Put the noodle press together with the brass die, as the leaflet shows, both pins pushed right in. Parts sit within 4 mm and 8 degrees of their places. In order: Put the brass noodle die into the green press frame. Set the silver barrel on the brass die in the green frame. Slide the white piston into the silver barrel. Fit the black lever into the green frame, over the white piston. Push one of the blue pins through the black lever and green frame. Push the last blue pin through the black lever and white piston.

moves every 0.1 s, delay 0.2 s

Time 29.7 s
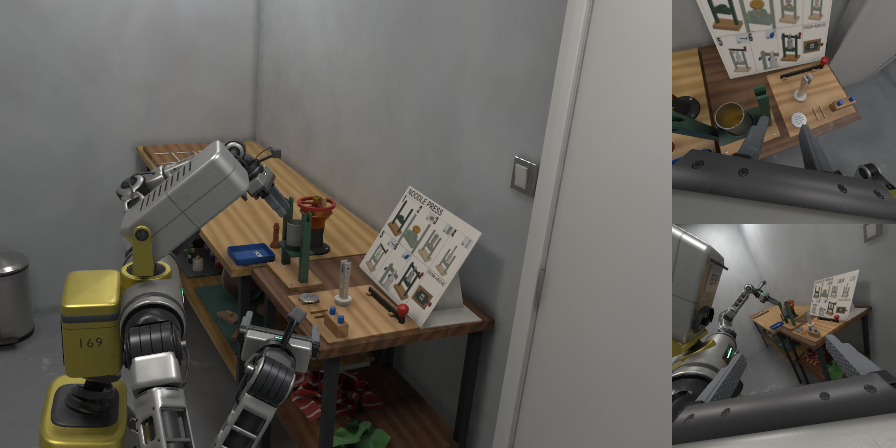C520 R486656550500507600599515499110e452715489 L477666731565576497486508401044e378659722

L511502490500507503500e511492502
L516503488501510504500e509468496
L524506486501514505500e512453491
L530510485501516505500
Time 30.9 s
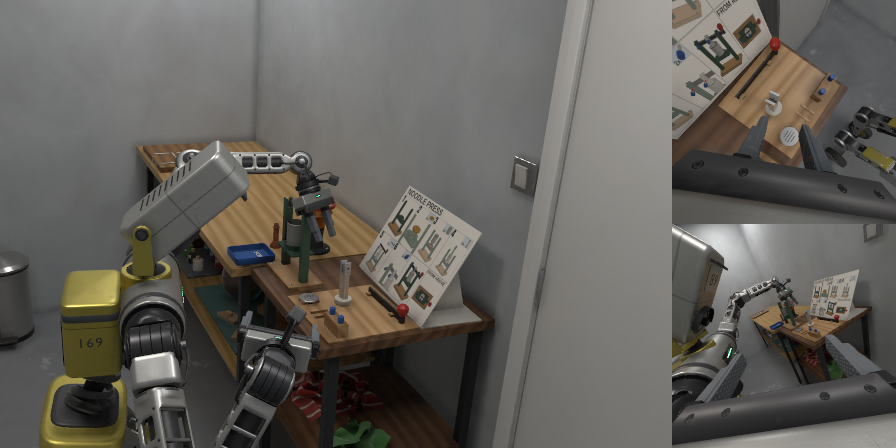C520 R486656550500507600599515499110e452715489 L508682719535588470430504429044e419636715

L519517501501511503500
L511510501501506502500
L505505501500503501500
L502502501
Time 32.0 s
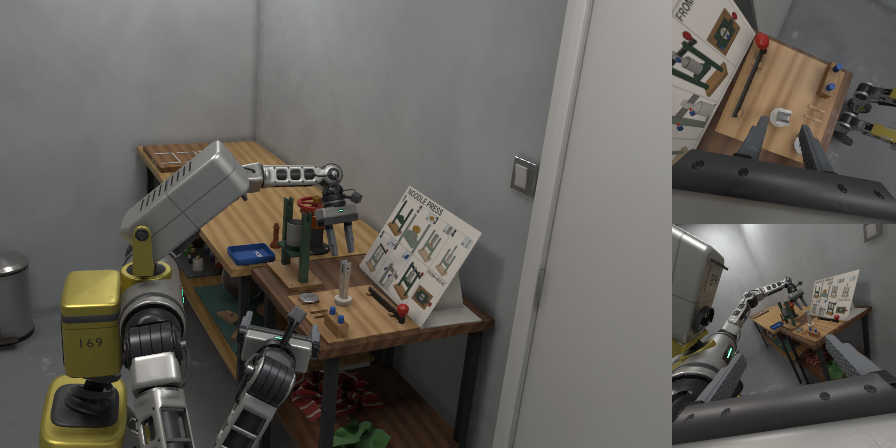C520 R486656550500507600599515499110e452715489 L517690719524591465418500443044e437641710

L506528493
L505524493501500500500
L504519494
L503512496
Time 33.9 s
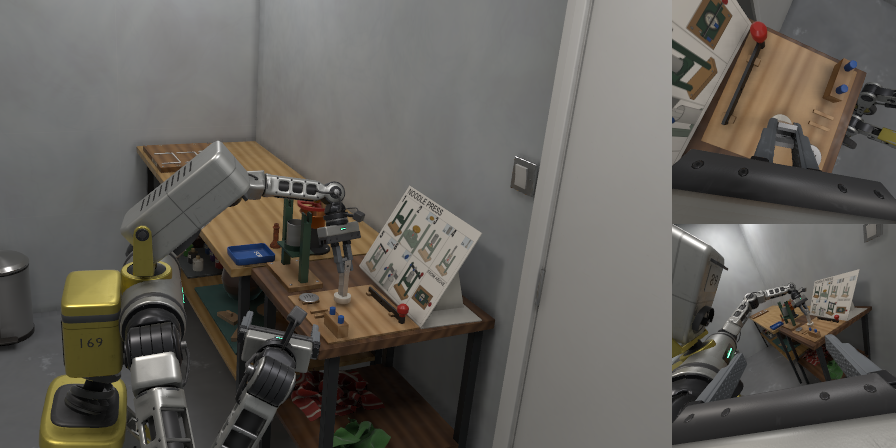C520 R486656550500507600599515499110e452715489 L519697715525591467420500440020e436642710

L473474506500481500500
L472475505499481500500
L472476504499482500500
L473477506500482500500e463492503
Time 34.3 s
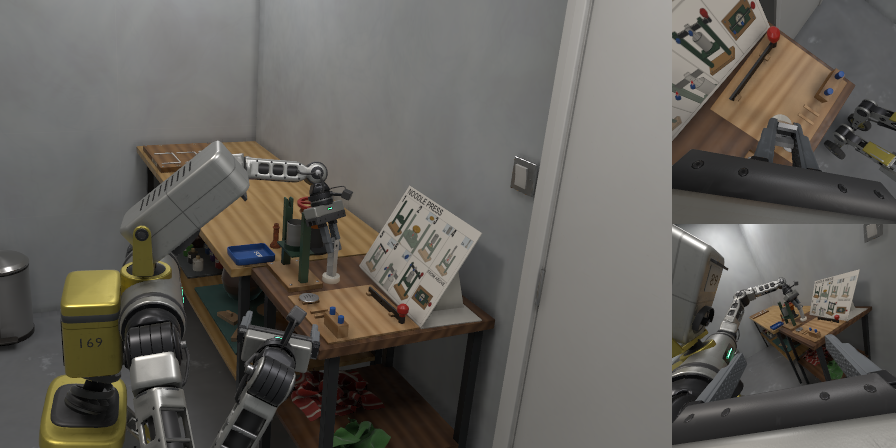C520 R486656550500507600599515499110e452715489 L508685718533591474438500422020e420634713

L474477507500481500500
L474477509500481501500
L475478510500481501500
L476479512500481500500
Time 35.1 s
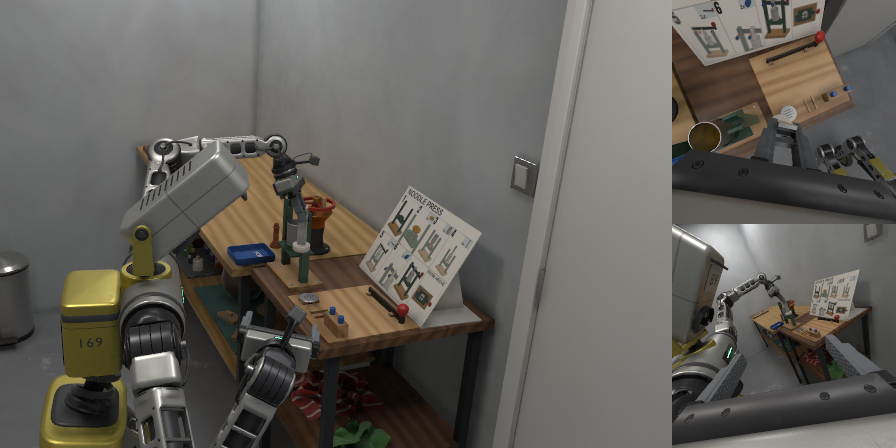C520 R486656550500507600599515499110e452715489 L487667727542591495489500401020e395628712

L483484523500482500500
L484485527500481500500
L487487530500481500500
L491490533501482500500
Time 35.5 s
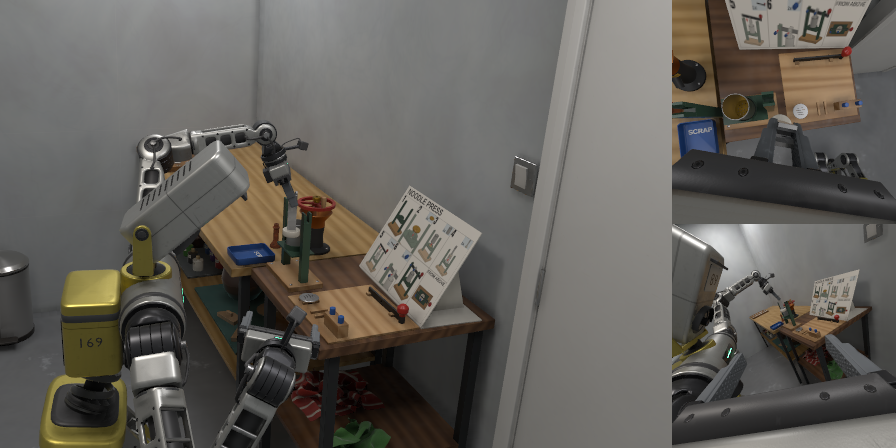C520 R486656550500507600599515499110e452715489 L480660737541591507517500401020e391625710

L499494539501483500500
L508498542500486500500
L514502533500492500500
L514503521
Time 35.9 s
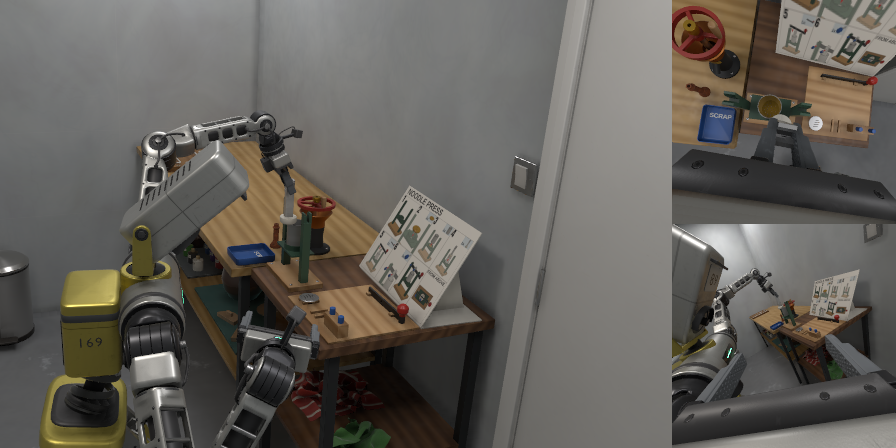C520 R486656550500507600599515499110e452715489 L479657753538591516540500409020e398623709

L509501510
L504500504
L502500502
hold
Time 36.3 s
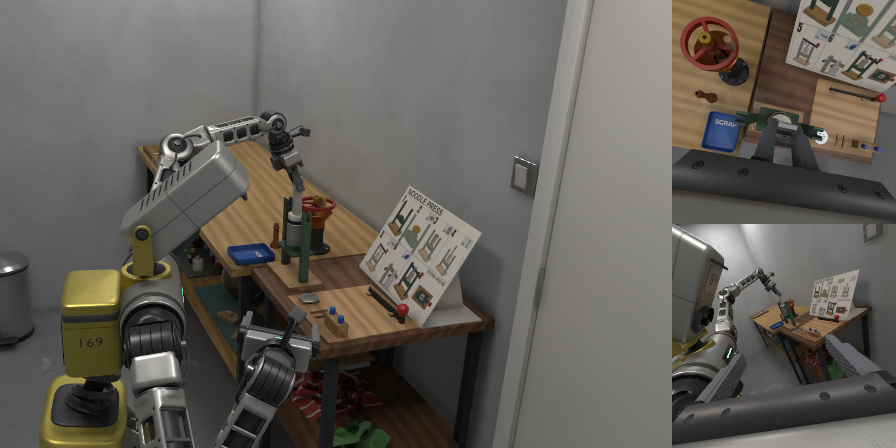C520 R486656550500507600599515499110e452715489 L483658759538591518543500410020e405624710

hold
hold
hold
L499505499
L499510499500500501500
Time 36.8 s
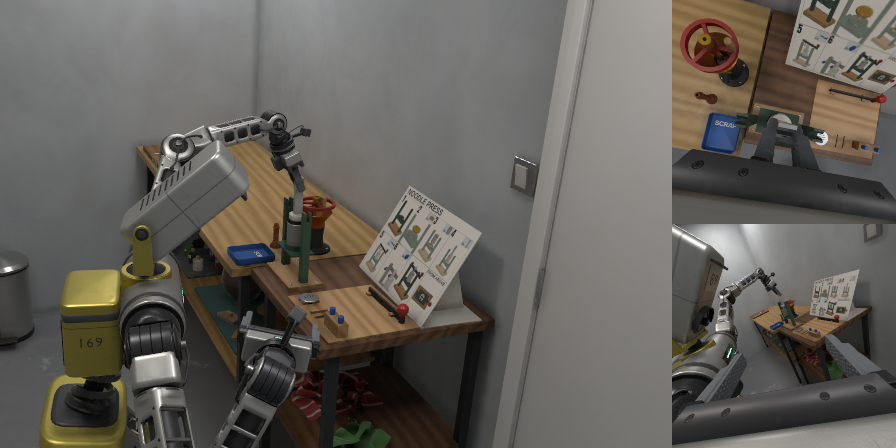C520 R486656550500507600599515499110e452715489 L484658759538591518543500409020e405624710

L500512500
L501514500
L500522500
L499530500
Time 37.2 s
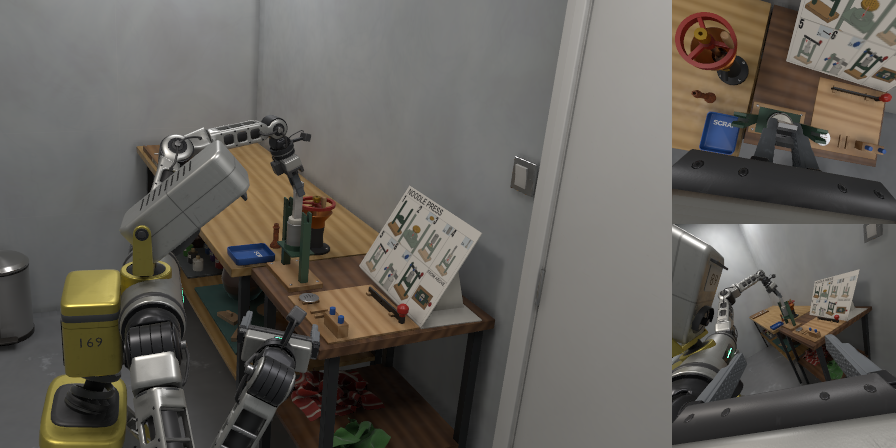C520 R486656550500507600599515499110e452715489 L484663759537591518543501410020e404625711

L499531500
L500527500
L500520500
L500514499
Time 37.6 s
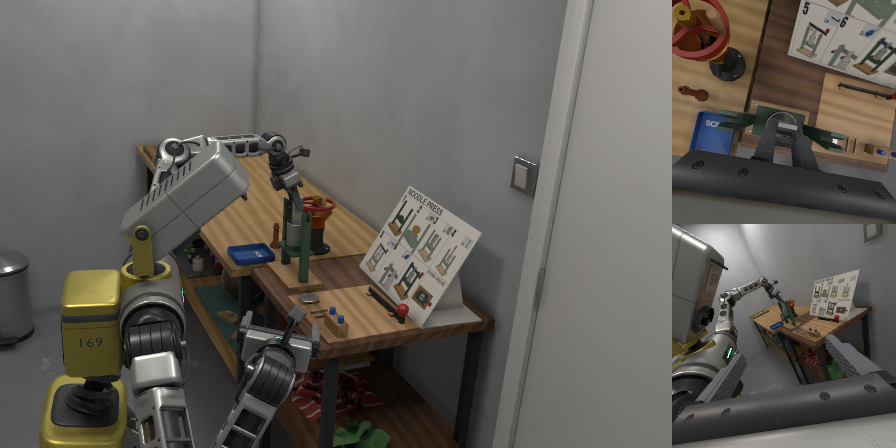C520 R486656550500507600599515499110e452715489 L484676759537591518542500409020e401629713

hold
L500501500
hold
hold
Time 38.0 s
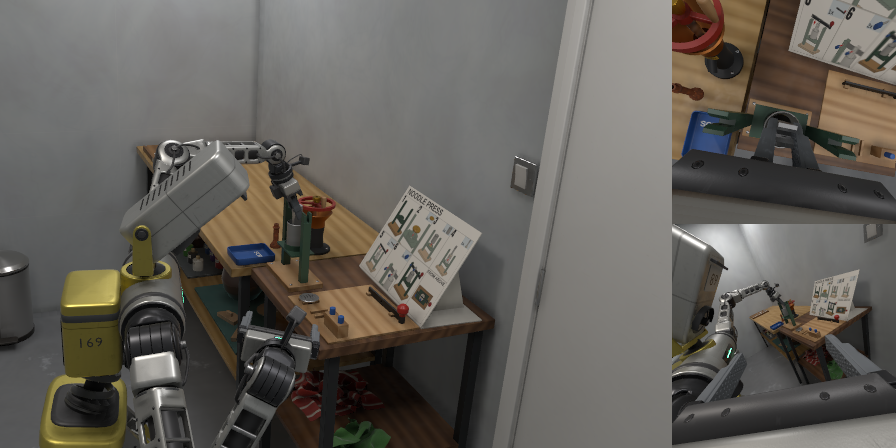C520 R486656550500507600599515499110e452715489 L484679759537591518543500410020e400630714

L500501500500500500514
hold
hold
L500500500
hold
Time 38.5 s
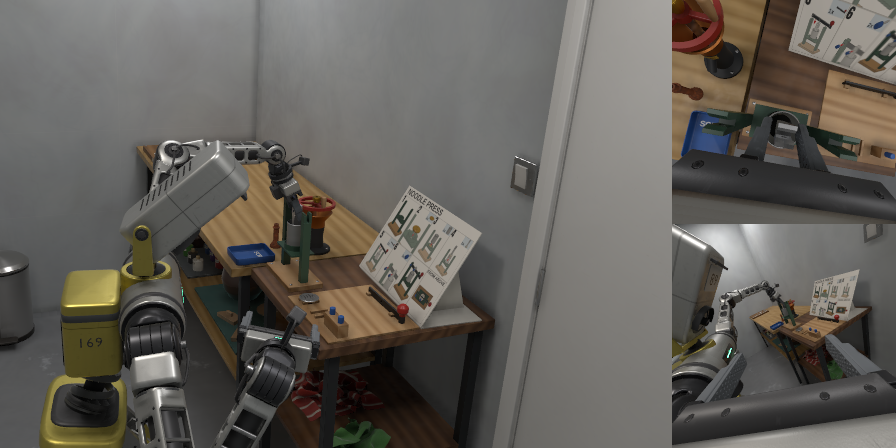C520 R486656550500507600599515499110e452715489 L484679759537591518543500410034e400630714

hold
L490486495
L480475489500500499516
L477479481503501494500
L482494475505503488500
L489506471506504485500
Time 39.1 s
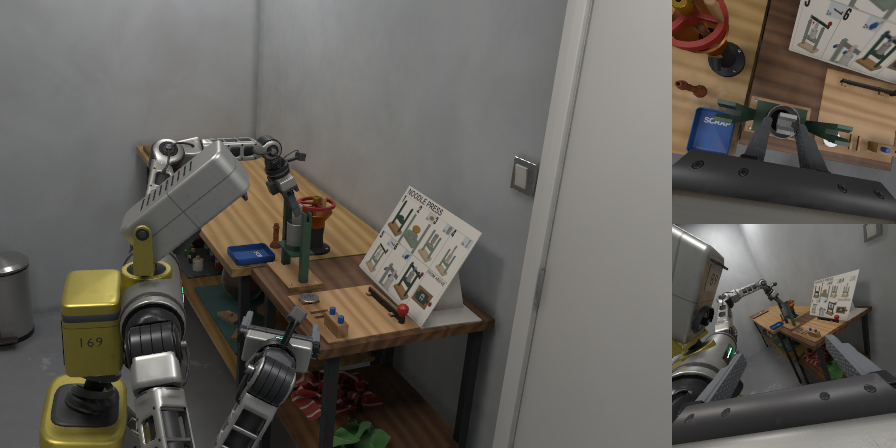C520 R486656550500507600599515499110e452715489 L477672755541589519542501409050e390629712

L495513470507504483500
L500517469507504483500
L503518468507504483500
L507517470505503486500
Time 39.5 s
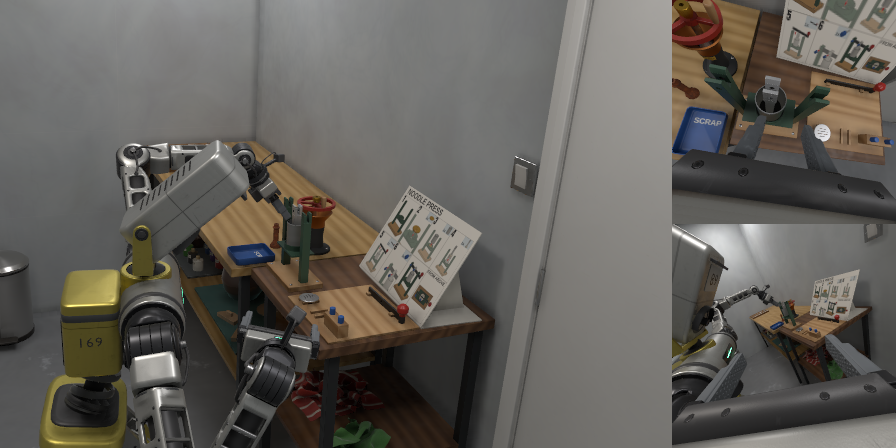C520 R486656550500507600599515499110e452715489 L474676744560577524538500407050e370635709

L510515473504503489500
L512515476504503490500
L517516475503503491500e505508509
L524516474502503493500e506538528
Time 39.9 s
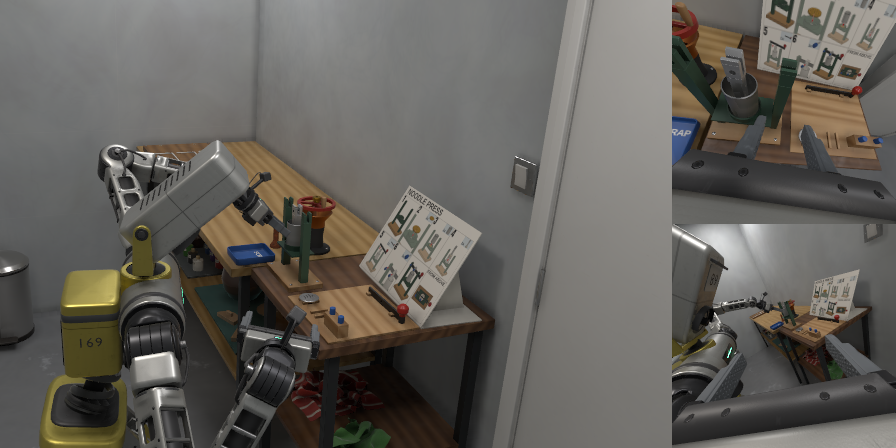C520 R486656550500507600599515499110e452715489 L477683732574561526533500406050e367631705

L530515476502502494500e513552536
L536515477502501496500e527555537
L542514477502501498500
L541513482
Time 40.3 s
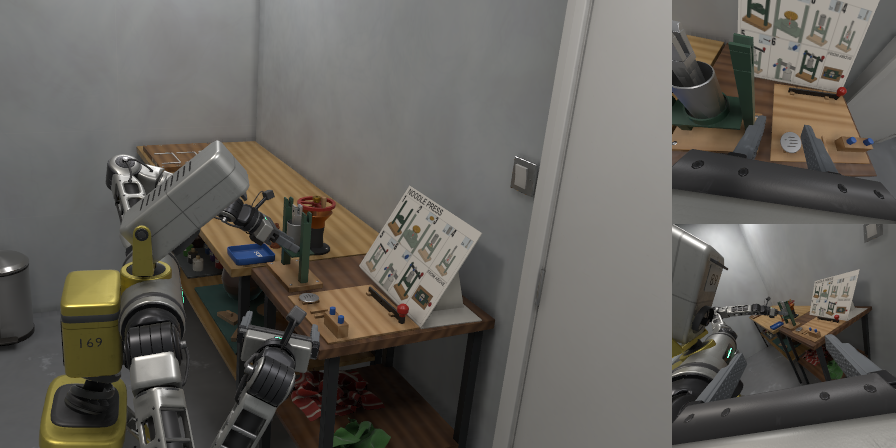C520 R486656550500507600599515499110e452715489 L487690721581553525530499404050e374650718

L537512486
L536512486499500501500e552571505
L542514483499501502500e558556497
L548514480499501502500e562542491
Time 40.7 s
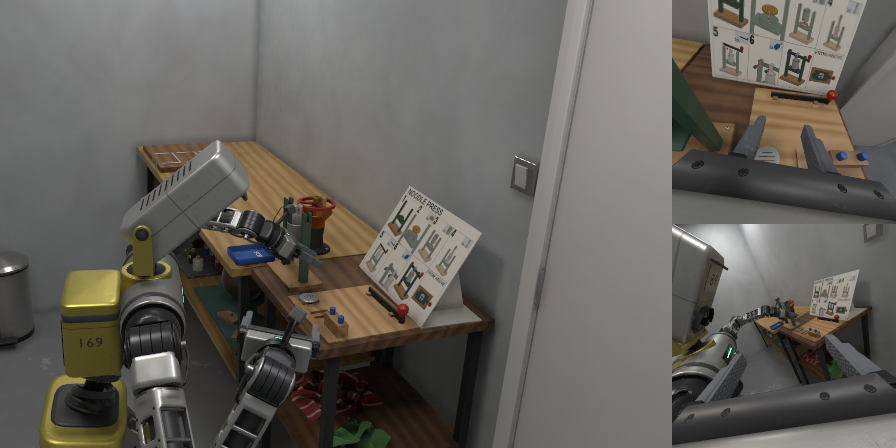C520 R486656550500507600599515499110e452715489 L505696713581553525529500404050e395682725

L550515479499501502500
L550515478499501502500
L550516478499501502500
L549515480500501502500
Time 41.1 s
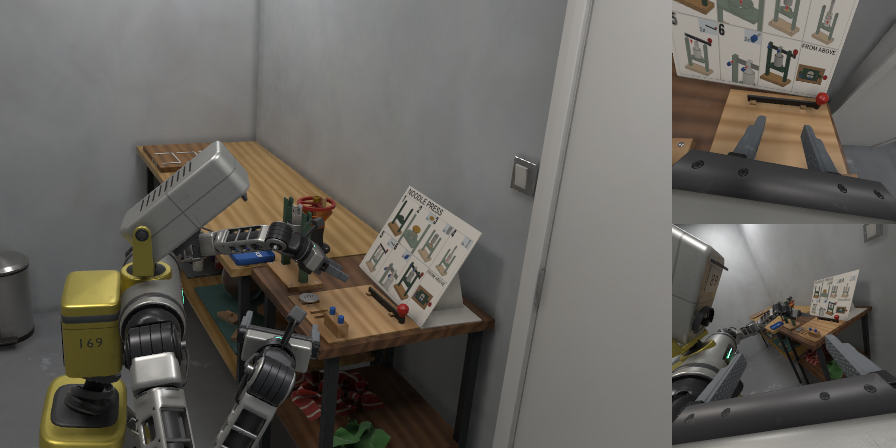C520 R486656550500507600599515499110e452715489 L523701705580555523528500404050e421697719

L548515481500500502500
L544514482499500502500
L534511486
L522507492
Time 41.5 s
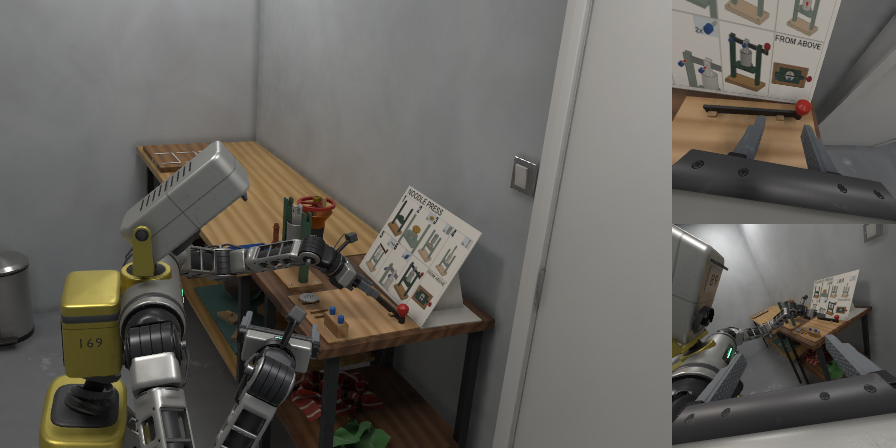C520 R486656550500507600599515499110e452715489 L544708695578558522527501404050e441701707

L512504496499500500500
L505502498
hold
hold
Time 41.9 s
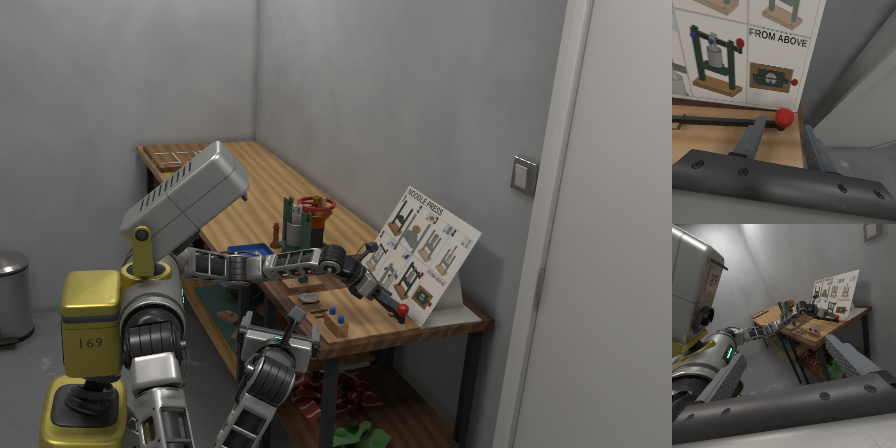C520 R486656550500507600599515499110e452715489 L553710692577560522527500404050e446701703

L500501501
hold
hold
L501501500
L507506502
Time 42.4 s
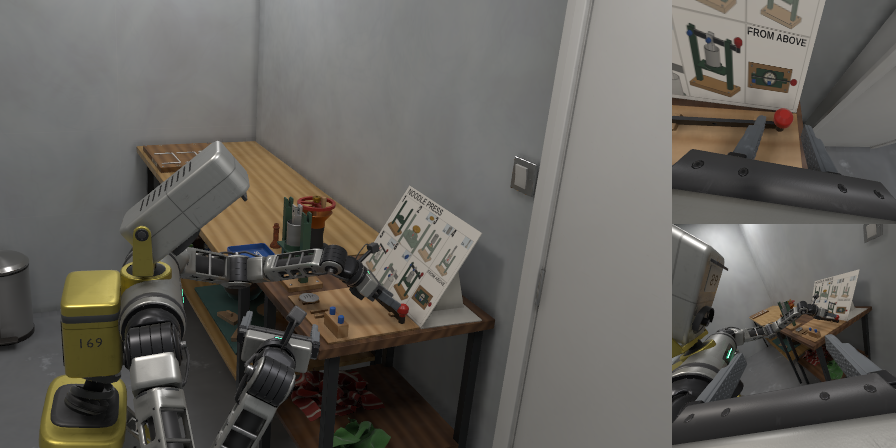C520 R486656550500507600599515499110e452715489 L553711692578559522527500404050e446701703

L514511504
L516513505501501500500
L514511504
L510509504
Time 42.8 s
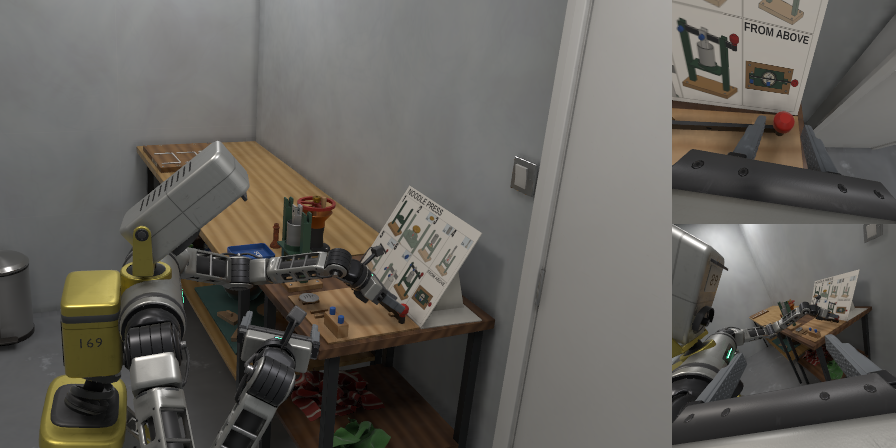C520 R486656550500507600599515499110e452715489 L557715693577559521527500404050e448702701

L507507503
L504504501
hold
hold
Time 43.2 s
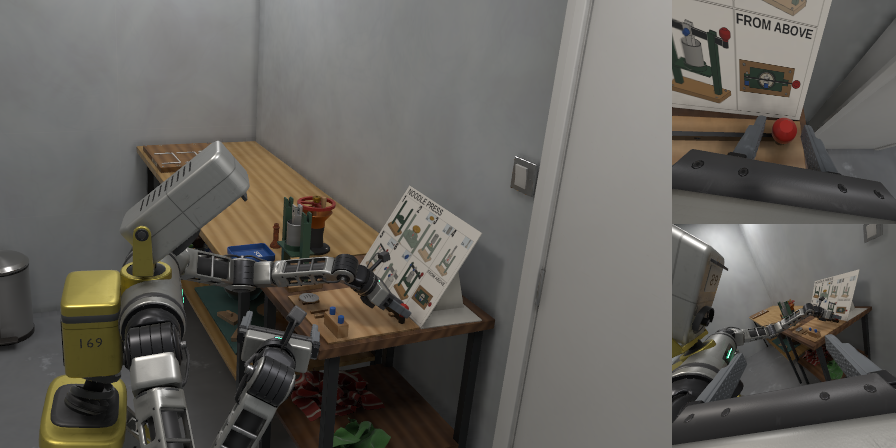C520 R486656550500507600599515499110e452715489 L561717694578559521526501403050e450702699

L500500500500500500460
L500500500500500500460
L500500500500500500460
L500500500500500500490
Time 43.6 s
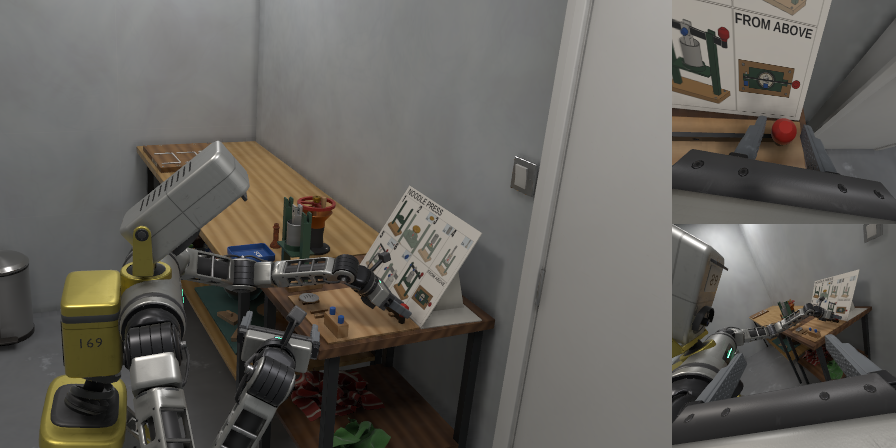C520 R486656550500507600599515499110e452715489 L561717694578559521526501404031e450702699

L500500500500500500490
L500500500500500500490
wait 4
L497484502
L492468504
L482458511
L473461515500500500500
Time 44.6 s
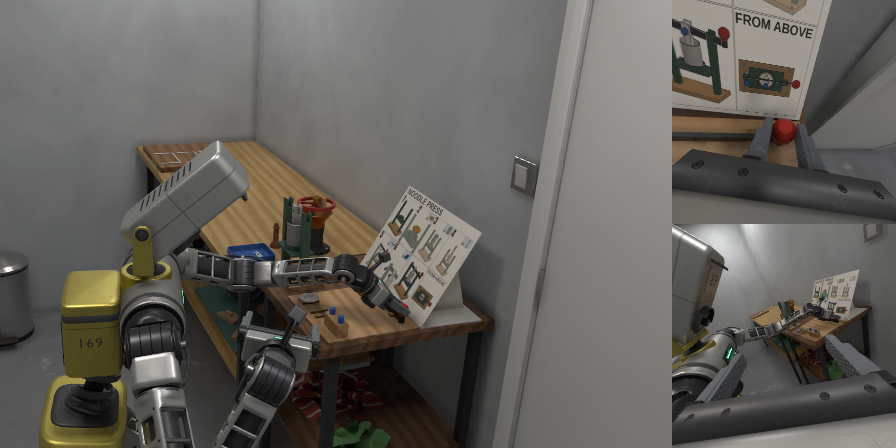C520 R486656550500507600599515499110e452715489 L559711695578559521526500404031e450700701

L468462519
L467462519
L466463519
L466463519
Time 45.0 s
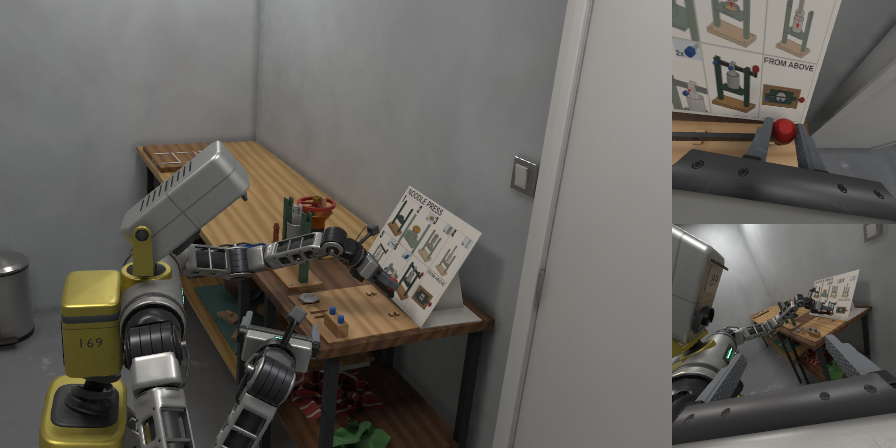C520 R486656550500507600599515499110e452715489 L547695702578559521526500404031e442694709

L466463520
L466463520
L466464520
L466464520
